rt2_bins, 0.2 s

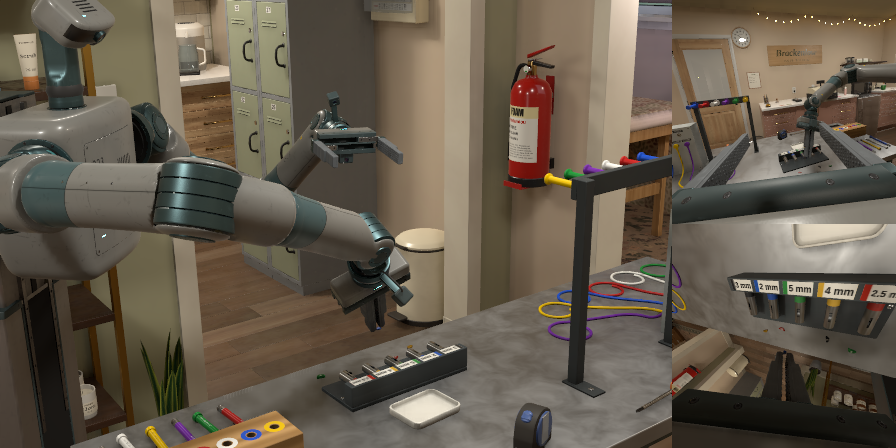R 611 -12 86, -6 60 -79, -79 -52 -33, 6. L 556 265 319, 49 -87 -7, -87 -49 5, 128. Camera 846 -1427 718, -20 93 -30, 98 20 -3

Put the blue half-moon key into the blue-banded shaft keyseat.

0 132 124 135 115 99 156 240 128 128 128 128 128 128 0
